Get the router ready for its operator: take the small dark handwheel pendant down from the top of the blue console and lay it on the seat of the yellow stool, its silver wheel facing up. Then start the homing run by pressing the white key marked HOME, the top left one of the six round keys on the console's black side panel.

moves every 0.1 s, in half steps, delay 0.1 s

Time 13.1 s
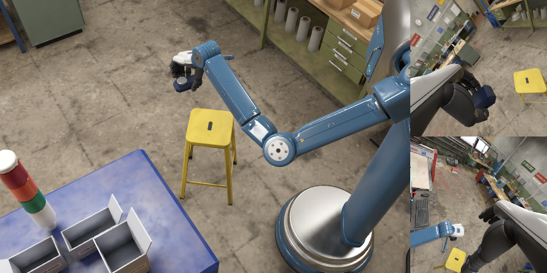C553 R522672544500600500402500521136t521485675i530648677m506649678r482650673l460647646e614631631 L484802550485599493542500409054t521472677i530397678m506396678r482396673l461399655e568771443

L536564582
L537564584501502503500
L537564583
L537564583502504501500
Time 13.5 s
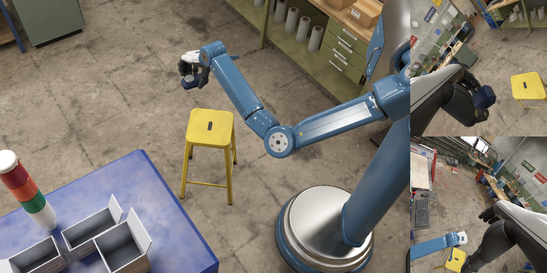C553 R522672545500600500402500521136t521485675i530648677m506649678r482650673l460647646e614631631 L491817568485599493541499409054t521472677i530397678m506396678r482396673l461399655e572777454

L536564582
L536566582501502503500
L536566580501502503500
L536564580
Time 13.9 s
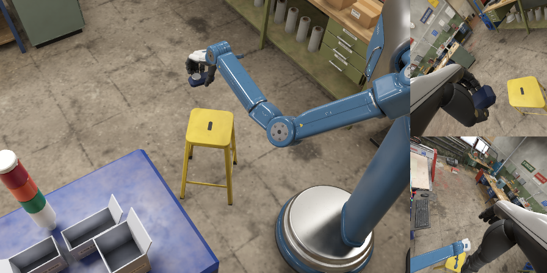C553 R522672545500600500402500521136t521485675i530648677m506649678r482650673l460647646e614631631 L498831586485599492539499408054t521472677i530397678m506396678r482396673l461399655e576781468

L536562580503502503500e516498571
L540562582e498480563
L538562581501502503500e485462561
L535560577e484452570
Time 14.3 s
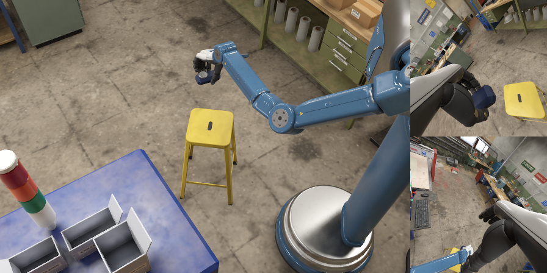C553 R522672545500600500402500521136t521485675i530648677m506649678r482650673l460647646e614631631 L506846604484598493537499407054t521472677i530397678m506396678r482396673l461399655e579781482

L534558575504502502500e490450575
L528548559e497460569
L521534540504502502500e504472559
L511514518e506484536
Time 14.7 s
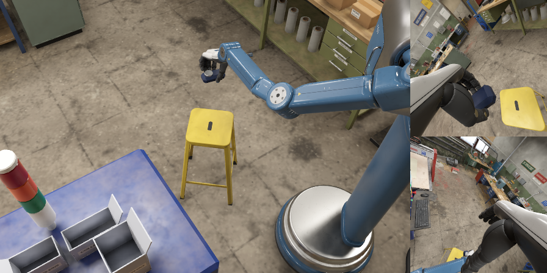C553 R522672545500600500402500521136t521485675i530648677m506649678r482650673l460647646e614631631 L512859619484598492536499407054t521472677i530397678m506396678r482396673l461399655e577772496

Le503492519
hold
hold
L502494496
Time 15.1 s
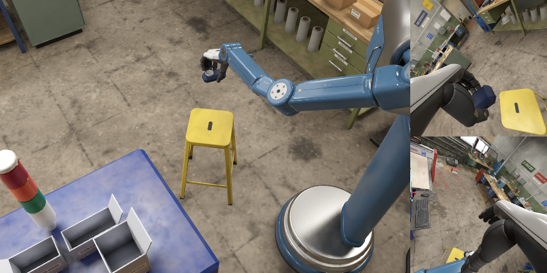C553 R522672545500600500402500521136t521485675i530648677m506649678r482650673l460647646e614631631 L513860620484598494536500407054t521472677i530397678m506396678r482396673l461399655e578770499

R503502499 L501498498
R503508499e492516499 L503504499e502504514
R503514497e493524497 L503512497e501512512
R504520495e493532497 L504520495e500522509
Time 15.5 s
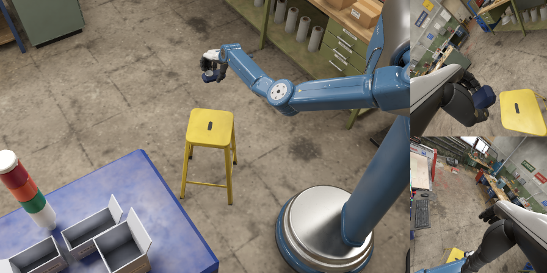C553 R522673545500600500402500521136t521485675i530648677m506649678r482650673l460647646e614632631 L512861621484598494536500407054t521472677i530397678m506396678r482396673l461399655e578771500

R503526493e493538497 L502524495e501526512
R503536493e492544499 L502530495e503532512
R502542495e492548499 L502536495e504536515
R502546496e491552500 L503544497t501471494i499516497m500509498r501504499e505538518
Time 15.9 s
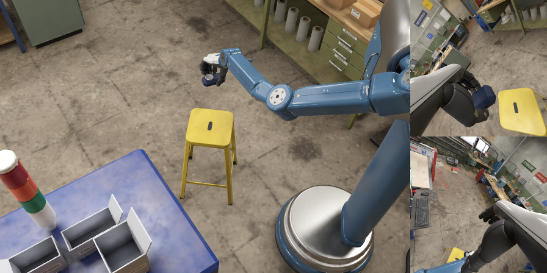C553 R522680545500600500402500521136t521485675i530648677m506649678r482650673l460647646e614639631 L512868620484598494536500407054t521472677i530397678m506396678r482396673l461399655e578777499

R503552497e490556502 L505550498e507540519
R503548497e491554500 L503546497e506540516
R503542497e492550499 L503538497e503540512
R504540495e493550497 L503536497e503538512
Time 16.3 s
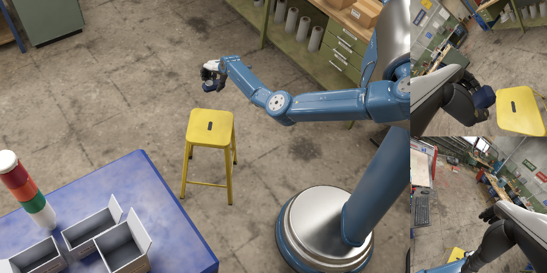C553 R522691545500600500402500521136t521485675i530648677m506649678r482650673l460647646e614648632 L512879621484598494536500407054t521472677i530397678m506396678r483396672l461399655e578787500

R505540494e492550499 L504538495e503538512
R503540493e492550499 L502538495e503538512
R502538495e493550497 L502534495e501538512
R503540497e492550499 L503536497e503538512
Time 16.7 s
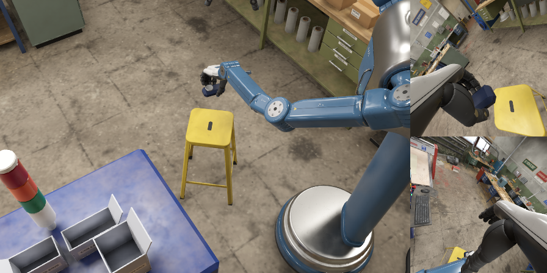C553 R522700545500600500402500521136t521485675i530648677m506649678r482650673l460647646e614657632 L512888620484598494536500407054t521472677i530397678m506396678r483396672l461399655e578796500

R503542497e492550499 L503540497e504538515
R503542497e492550499 L503538497e504538515
R503538497e493548497 L503536497e501538512
R502540495e493550497 L503536497e501538512
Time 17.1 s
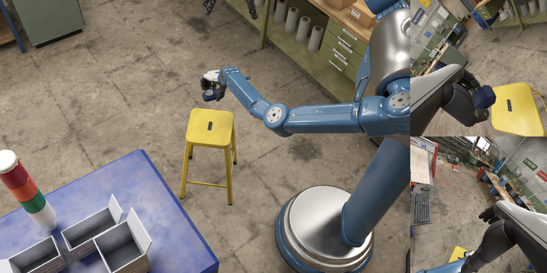C553 R522709545500600500402500521136t521485675i530648677m506649678r482650673l460647646e613667632 L512897621484598494536500407054t521472677i530397678m506396678r483396672l461399655e578805500

R503540493e493550497 L502538495e503540512
R502544495e492552499 L502540495e505540513
R504540495e492550499 L503538497e503538512
R503540497e492550499 L505536498e503538512
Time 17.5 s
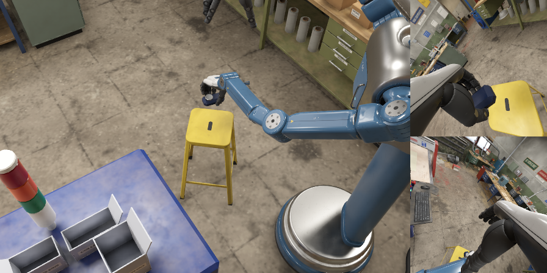C553 R522719545500600500402500521136t521485675i530648677m506649678r482650673l460647646e613676632 L512907620484598494536500407054t521472677i530397678m506396678r483396672l461399655e578814500

R503538497e492548499 L503534497e501536512
R503538497e492548499 L502536496e503536512
R502538495e493548497 L502536496e503538512
R502540495e493548497 L503536497e503538512
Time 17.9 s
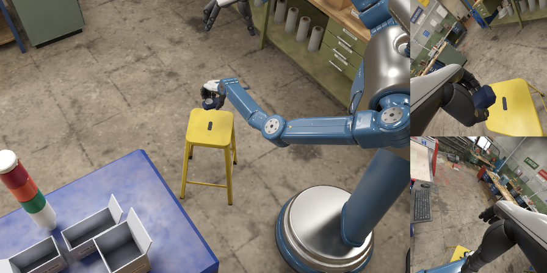C553 R522727545500600500402500521136t521485675i530648677m506649678r482650673l460647646e613685632 L512915620484598494536500407054t521472677i530397678m506396678r483396672l461399655e578823500

R502540495e492548499 L503536497e501538512
R504542495e494550499 L503538497e503538512
R503540497e494550499 L503536497e502538510
R503540497e494550499 L503538497e504540511
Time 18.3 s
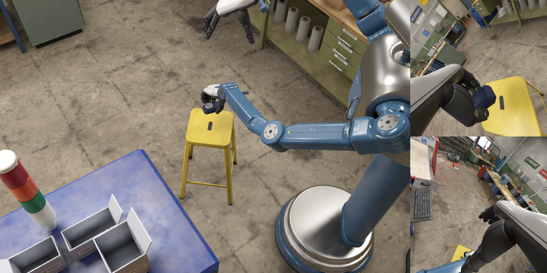C553 R522736545500600500402500521136t521485675i530648677m506649678r482650673l460647646e613694632 L512924620484598494536500407054t521472677i530397678m506396678r483396672l461399655e578832500

R502540496e492550499 L502538496e503540512
R502540495e493550497 L503538497e503540512
R502542495e492550499 L503538497e501540512
R504540495e494550499 L503538497e502540510
